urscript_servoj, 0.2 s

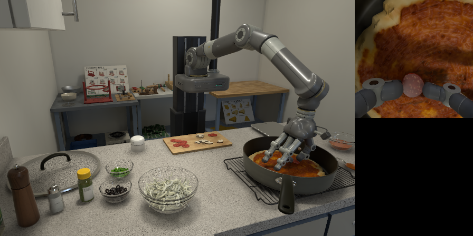R joints -17 66 -13 55 -10 71 71, 777 113 959, 0 -7 -100, 10 -99 7, 25, tips 0 -26 158, 30 115 165, 0 22 160, -30 115 164. Torso joints 890. Base. Camera 1430 -557 1415, -90 28 -33, 30 95 0
servoj([-0.2884, 1.1545, -0.2293, 0.9579, -0.1829, 1.2392, 1.2454])
rq_move(214)
set_thumb([0.000, -0.026, 0.158])
set_index([0.030, 0.115, 0.165])
set_middle([0.000, 0.022, 0.160])
set_ring([-0.030, 0.115, 0.164])
set_torso([0.890])
set_base([0.000, 0.000, 0.0000])

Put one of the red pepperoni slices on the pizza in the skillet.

servoj([-0.2867, 1.1642, -0.2265, 0.9636, -0.1729, 1.2147, 1.2533])
rq_move(219)
set_thumb([0.000, -0.025, 0.158])
set_index([0.030, 0.114, 0.165])
set_middle([0.000, 0.019, 0.158])
set_base([0.000, 0.000, 0.0005])
